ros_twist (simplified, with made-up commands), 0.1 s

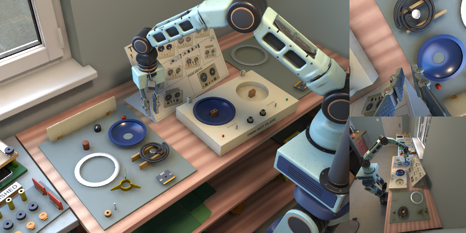R 566 272 116, -1 -2 -100, 23 97 -2, 19. Base. Camera -361 915 1085, 58 -47 -67, -64 -77 -1

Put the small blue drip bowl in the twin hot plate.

twist: {linear: {x: 0.055, y: 0.064, z: -0.059}, angular: {x: 0.01, y: 0.07, z: -0.15}}
gripper: {position: 0.019}
cmd_vel: {linear: {x: 0.000, y: 0.000}, angular: {z: 0.00}}
